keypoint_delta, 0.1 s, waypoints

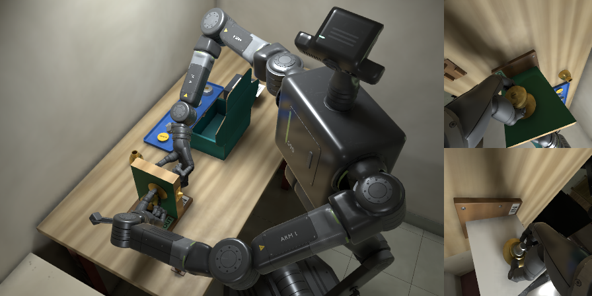R -176 1010 784, -59 16 -79, 65 67 -35, 27, tips 16 17 107, 16 76 108, 6 44 74, -10 40 66, -21 39 60. L -203 1007 727, 25 5 97, -2 -100 6, 20, tips 15 -31 123, 24 -69 124, 6 -63 123, -10 -43 56, -22 -42 51. Base. Camera 1939, 0 74 68, 100 0 0

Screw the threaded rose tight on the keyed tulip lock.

R498500500505505497496496501t500505500i500494500m500500500r500500500l500500500 L502501508500509498501479500t505478492i498513497m499506501r501500500l501501500 B500500499
